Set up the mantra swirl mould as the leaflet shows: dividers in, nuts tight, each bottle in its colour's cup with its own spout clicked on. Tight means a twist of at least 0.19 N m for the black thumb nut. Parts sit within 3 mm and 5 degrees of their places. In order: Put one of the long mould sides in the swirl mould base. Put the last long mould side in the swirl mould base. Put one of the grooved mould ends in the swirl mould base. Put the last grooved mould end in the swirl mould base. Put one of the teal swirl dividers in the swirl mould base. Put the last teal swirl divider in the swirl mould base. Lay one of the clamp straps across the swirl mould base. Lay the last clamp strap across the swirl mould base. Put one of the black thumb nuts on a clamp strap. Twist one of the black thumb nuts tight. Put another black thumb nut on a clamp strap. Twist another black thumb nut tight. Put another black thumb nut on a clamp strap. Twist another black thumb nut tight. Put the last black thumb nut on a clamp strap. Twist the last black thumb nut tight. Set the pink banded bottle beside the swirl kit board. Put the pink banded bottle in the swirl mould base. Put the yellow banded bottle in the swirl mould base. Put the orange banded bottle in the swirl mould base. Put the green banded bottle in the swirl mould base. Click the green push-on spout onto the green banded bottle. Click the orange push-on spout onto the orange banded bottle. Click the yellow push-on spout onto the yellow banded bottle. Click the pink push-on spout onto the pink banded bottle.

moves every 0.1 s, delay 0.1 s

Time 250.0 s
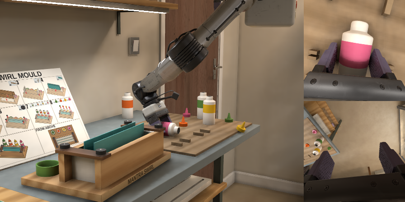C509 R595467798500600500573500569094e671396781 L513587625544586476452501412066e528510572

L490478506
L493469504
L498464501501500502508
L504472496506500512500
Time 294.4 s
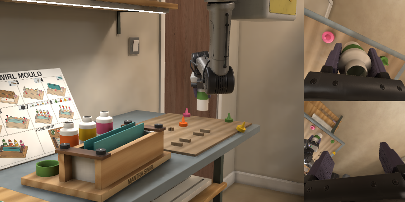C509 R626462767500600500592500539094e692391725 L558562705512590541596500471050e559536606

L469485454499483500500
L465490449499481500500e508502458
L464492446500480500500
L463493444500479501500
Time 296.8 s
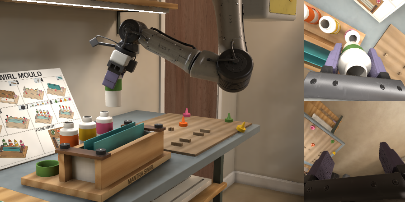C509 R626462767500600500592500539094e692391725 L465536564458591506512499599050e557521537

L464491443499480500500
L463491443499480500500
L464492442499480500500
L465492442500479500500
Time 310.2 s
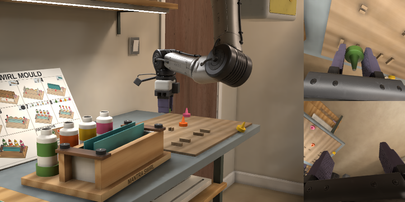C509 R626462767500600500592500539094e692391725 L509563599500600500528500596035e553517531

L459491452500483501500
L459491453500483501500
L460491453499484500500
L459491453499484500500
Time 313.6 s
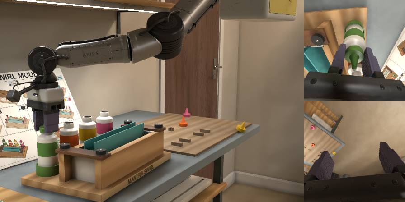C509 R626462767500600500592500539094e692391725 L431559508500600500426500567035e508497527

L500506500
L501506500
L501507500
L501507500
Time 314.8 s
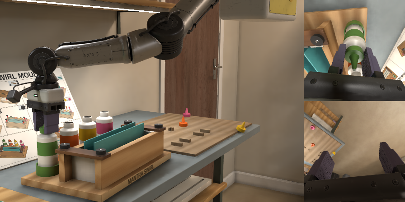C509 R626462767500600500592500539094e692391725 L431559508500600499425500567035e508497527

hold
hold
L500502500
L500504500500500500515
hold
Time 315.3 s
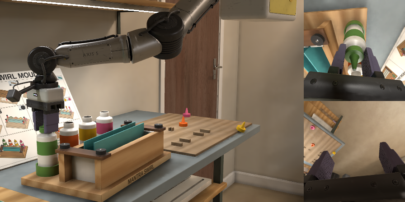C509 R626462767500600500592500539094e692391725 L430559508500600499425500567035e508497528

hold
hold
hold
hold
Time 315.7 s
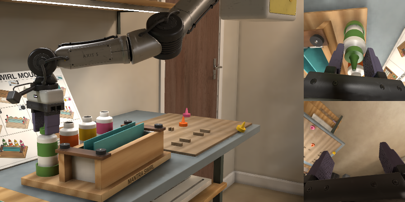C509 R626462767500600500592500539094e692391725 L430559508500600499425500567046e508497528

hold
hold
L500496500
L500489500
L501475501e507491488
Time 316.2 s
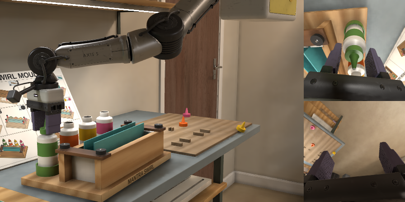C509 R626462767500600500592500539094e692391725 L431558508500600500425500567050e508497528

L503466505500501500504
L512473518500506500500
L523487534500511500500
L532499545500514499500
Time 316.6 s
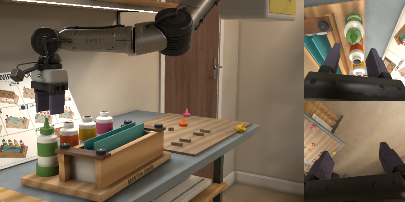C509 R626462767500600500592500539094e692391725 L432547511500600499428500570054e514494522

L534503549501515499500
L535506551501516500500
L536507552501516500500
L537507553501516499500
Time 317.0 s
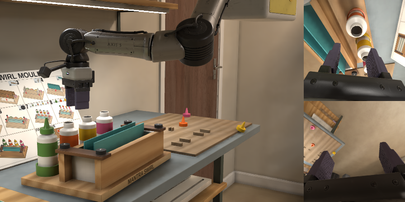C509 R626462767500600500592500539094e692391725 L449548535499600499448501585054e528501520

L536507552501516499500e520507500
L536507552500517500500
L536506553500517500500
L537506554501516499500
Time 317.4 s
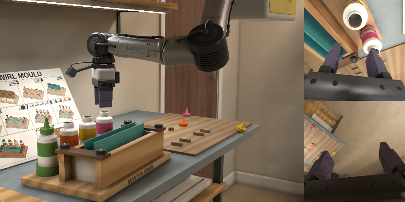C509 R626462767500600500592500539094e692391725 L462550554499600499467501595054e537504520

L537507553501516499500
L536507552501516499500
L536506553501516500500
L536506553501516500500
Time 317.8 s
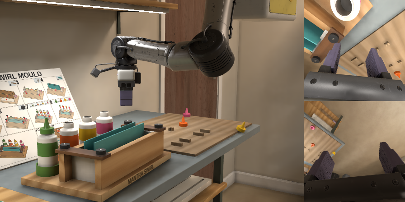C509 R626462767500600500592500539094e692391725 L480553580499600499494501600054e540508523

L536506553500516499500
L535506552500516499500
L535506552501516500500
L536506552501516500500
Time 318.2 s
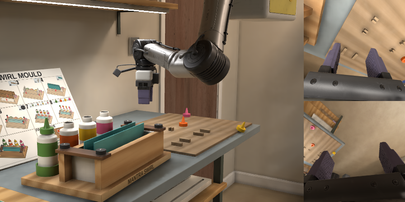C509 R626462767500600500592500539094e692391725 L496555603499600499518501598054e538515531

L536505553501516499500
L536505552500516499500
L535506551500516500500
L535506552501516500500
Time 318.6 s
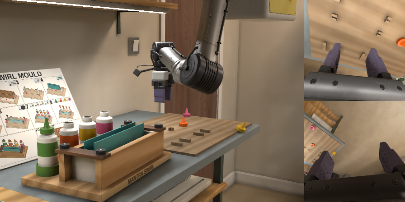C509 R626462767500600500592500539094e692391725 L512558626499600499542501591054e536525547

L535506552501516500500
L535506551500516499500
L535506549500516499500
L531508545500515500500
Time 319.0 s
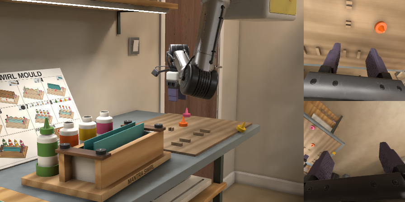C509 R626462767500600500592500539094e692391725 L527561648500600500563501578054e537533567

L526513538500513500500
L516521524
L508527510501502499500
L502522501
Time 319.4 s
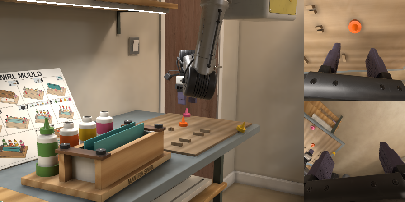C509 R626462767500600500592500539094e692391725 L537568662499600499574501568054e539536582

L500512500
L499505500
hold
hold
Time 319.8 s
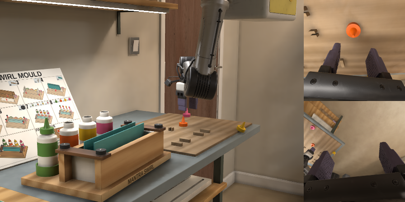C509 R626462767500600500592500539094e692391725 L537573663500600500574500567054e540536581

hold
L496511502
L492522505
L490529507
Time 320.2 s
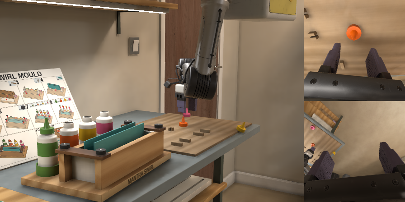C509 R626462767500600500592500539094e692391725 L536576663500600500574500567054e540536581

L491531506
L495527503
L498520501
L500511500
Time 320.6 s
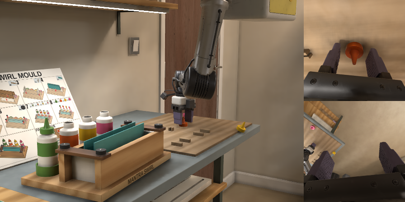C509 R626462767500600500592500539094e692391725 L533589665500600500574500567054e539536584

hold
hold
L500500500500500500473
hold
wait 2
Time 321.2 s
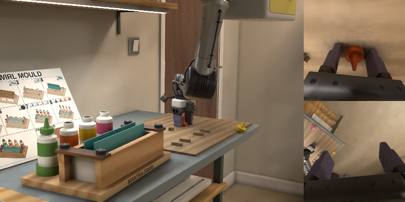C509 R626462767500600500592500539094e692391725 L533590665500600500574500567054e539536584

hold
hold
hold
hold
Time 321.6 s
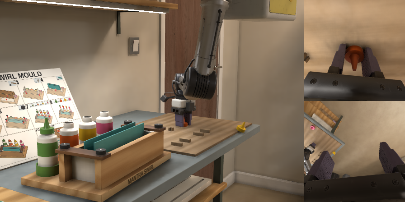C509 R626462767500600500592500539094e692391725 L533590665500600500574500567035e539536584

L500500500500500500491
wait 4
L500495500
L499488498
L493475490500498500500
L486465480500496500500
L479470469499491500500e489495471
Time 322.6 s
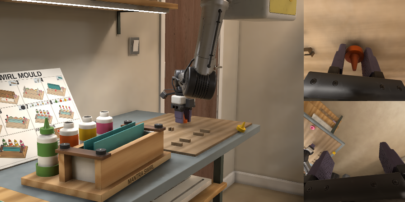C509 R626462767500600500592500539094e692391725 L532584663500600500573500568035e539536582

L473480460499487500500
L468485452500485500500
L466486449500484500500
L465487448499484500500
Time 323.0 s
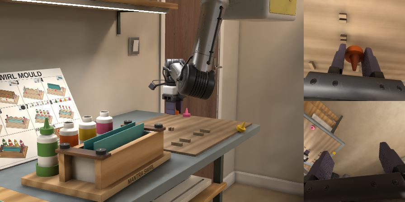C509 R626462767500600500592500539094e692391725 L522575650500600500562500578035e535532566

L465487447499485500500
L465486447500485501500
L465486447500484501500
L465486448500484500500
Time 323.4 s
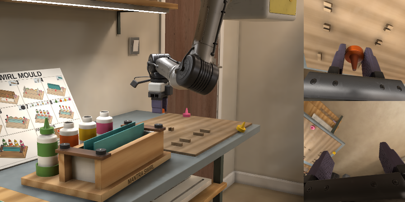C509 R626462767500600500592500539094e692391725 L505568623500600500539500592035e533524546

L464486448499485500500
L464486447499485500500
L465486447500485500500
L466486448500485500500
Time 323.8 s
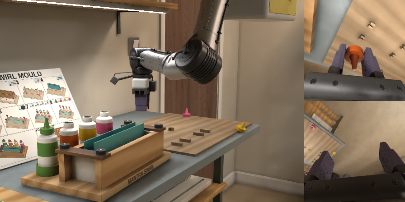C509 R626462767500600500592500539094e692391725 L489561600500600500517500599035e532513531

L465486448499484500500
L464487448499484501500
L465486447500485501500
L465486447500485500500
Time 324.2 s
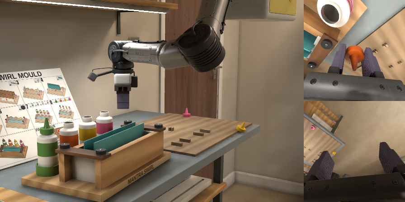C509 R626462767500600500592500539094e692391725 L476556580500600500496500600035e533504521

L465486448499485500500
L464486448499484500500
L465486448499484500500
L466487448499485500500
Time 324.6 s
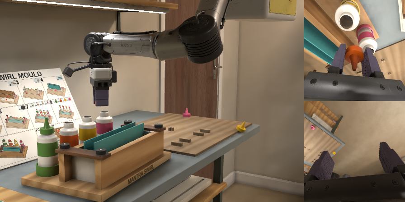C509 R626462767500600500592500539094e692391725 L458549554500600500470500595035e531498517

L467489451499485501500
L471497458500487501500
L477507466499491500500
L487519481499495500500
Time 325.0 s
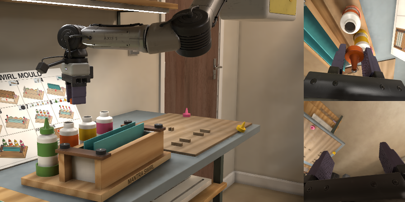C509 R626462767500600500592500539094e692391725 L444545533500600500449500586035e524495517

L496526494
L501523500
L501514501
hold
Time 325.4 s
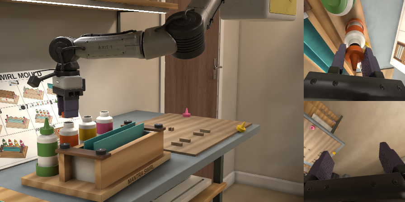C509 R626462767500600500592500539094e692391725 L441554528500600500445500584035e522496519

L500502501
hold
hold
L500504500
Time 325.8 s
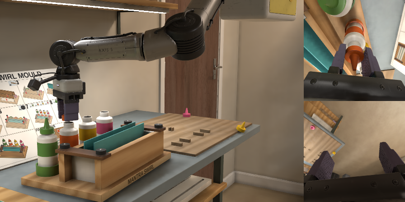C509 R626462767500600500592500539094e692391725 L441555528500600500446500584035e522497520

L500507500
L501508500
L501508500
hold
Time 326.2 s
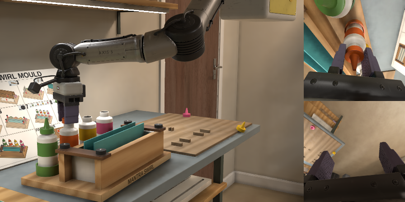C509 R626462767500600500592500539094e692391725 L441557528500600500446500584035e521498520

hold
hold
L500503500
L500505500
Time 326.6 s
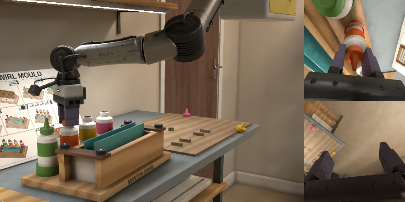C509 R626462767500600500592500539094e692391725 L441559528500600500446500584035e521498521

L500505500
L500506500
L501507500
L502507501
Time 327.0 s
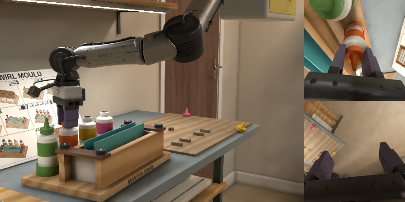C509 R626462767500600500592500539094e692391725 L441560528500600500446500584035e521499521

L502508501
L502507501
L502504501
L502501501
L502499500500500500500
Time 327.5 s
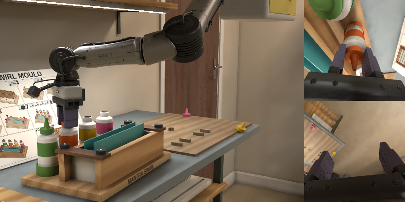C509 R626462767500600500592500539094e692391725 L441560528500600499446500584035e521499521

L501496500
hold
hold
hold
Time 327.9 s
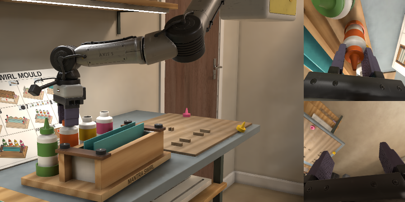C509 R626462767500600500592500539094e692391725 L441559528499600499446500584035e521498521

L500502500
L500503500500500500515
L501503500
hold
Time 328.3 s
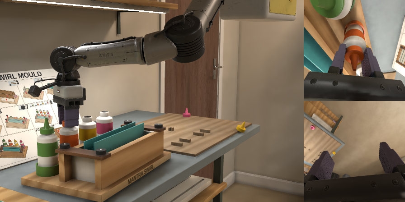C509 R626462767500600500592500539094e692391725 L441559528499600499446500584035e521499521

hold
hold
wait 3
L500495500
L500488500
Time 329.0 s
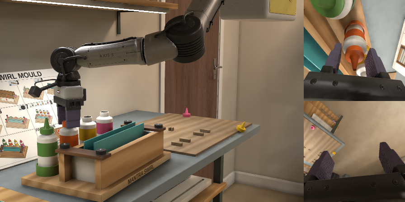C509 R626462767500600500592500539094e692391725 L441560528500600499446500584050e522499521

L499474500
L500463504500501500504
L500466519500506500500e499487492
L500477537501513501500
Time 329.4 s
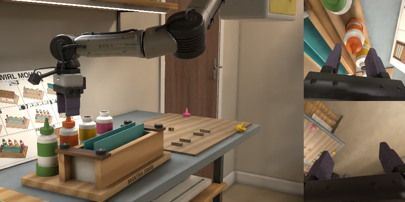C509 R626462767500600500592500539094e692391725 L441549528499600499446500584050e522495518

L500490551501519501500
L501499557501523502500
L501503561502524502500
L501504564502525502500
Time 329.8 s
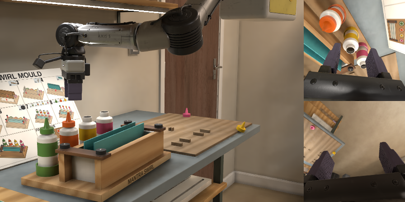C509 R626462767500600500592500539094e692391725 L441543549497600500470499595054e519494519

L501504565501525503500
L502505564501525503500
L505505562501525503500
L507504561501525503500
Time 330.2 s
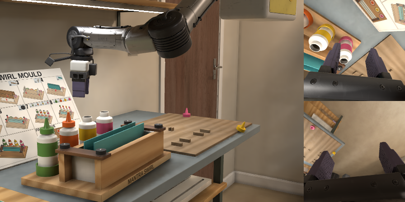C509 R626462767500600500592500539094e692391725 L442545576494600503507497600054e510497526

L511504559501525503500
L514504558501525504500
L518505558501526504500
L522505558502526504500
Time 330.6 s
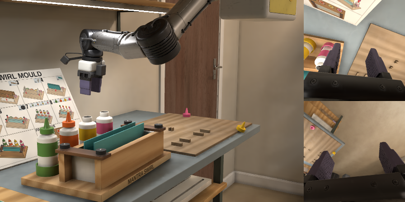C509 R626462767500600500592500539094e692391725 L447547603491599507544498590054e504502537

L527505556503527504500
L531505555503528504500
L535505553502528505500
L539504551502528505500
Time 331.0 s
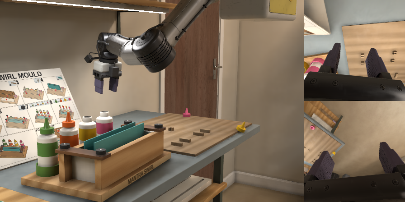C509 R626462767500600500592500539094e692391725 L458549628489598514577500564054e501508548

L542504547501528505500
L543505543501528506500
L545505539501528506500
L547505536500527506500
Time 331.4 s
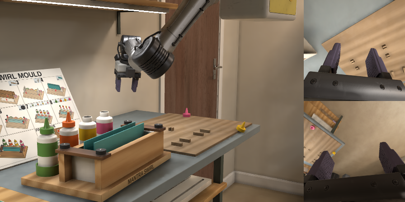C509 R626462767500600500592500539094e692391725 L476551649488597521596507526054e501514560

L550505533501529507500
L553505530502530508500
L557505525503531509500
L559505522502531510500
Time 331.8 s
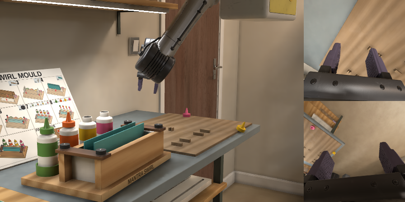C509 R626462767500600500592500539094e692391725 L498553663487595527597518482054e503519569

L561505516501531511500
L561505511500531511500
L561506505499531511500
L559506501498531512500
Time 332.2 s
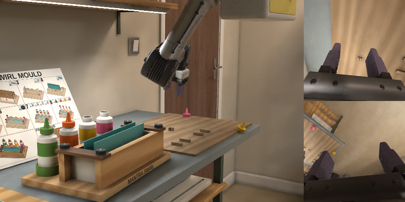C509 R626462767500600500592500539094e692391725 L522555670487593535578532445054e507523577

L556506496497531513500
L555505493496530515500
L553505488496529516500
L551506483495529516500
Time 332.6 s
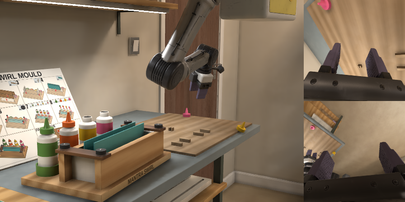C509 R626462767500600500592500539094e692391725 L550558670484591538530541414054e512527585

L548506478493529517500
L547506475491528517500
L546506471489527517500
L543506470487527517500
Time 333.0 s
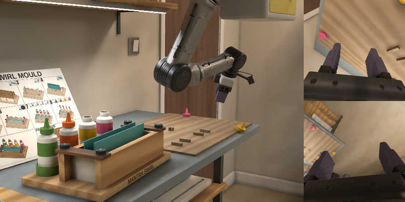C509 R626462767500600500592500539094e692391725 L572561660477590537480533408054e518530594

L538506473486526516500
L532509477485523515500
L524519483490514509500
L515526490496505503500
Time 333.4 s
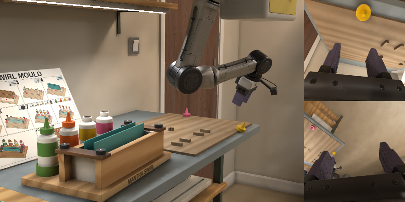C509 R626462767500600500592500539094e692391725 L589564649467590530441505420054e529533603

L505521496
L500511500
L498505501
hold
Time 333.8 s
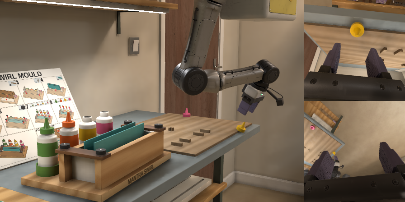C509 R626462767500600500592500539094e692391725 L593572646466590528437500422054e533534603

L500500500
hold
L500502500499500500500
L499511500498500499500
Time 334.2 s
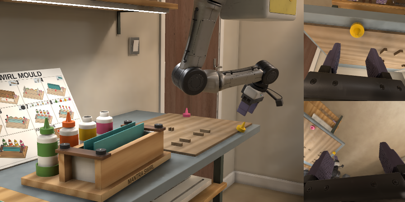C509 R626462767500600500592500539094e692391725 L592573646466590528437500422054e532534602

L499522500498500497500
L497531500497500496500
L496533502497500496500
L495528504
